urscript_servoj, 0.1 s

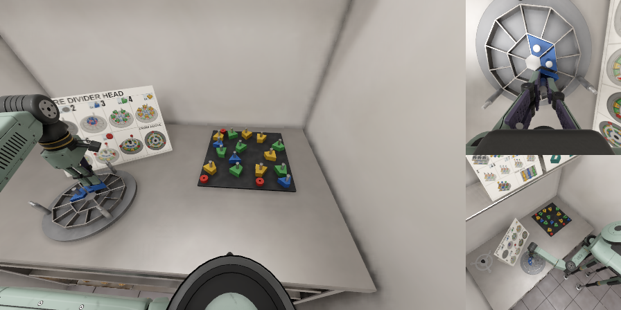R joints -93 103 84 80 80 99 88, 578 467 92, -2 4 -100, 97 25 -1, 11. Torso joints 593. Base. Camera 239 -2 507, 73 -2 -68, -2 -100 0
servoj([-1.6247, 1.7992, 1.4578, 1.3887, 1.4035, 1.7287, 1.5329])
rq_move(233)
set_torso([0.593])
set_base([0.000, 0.000, 0.0000])

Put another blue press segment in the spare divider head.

servoj([-1.6249, 1.7967, 1.4600, 1.3905, 1.4052, 1.7263, 1.5316])
rq_move(241)
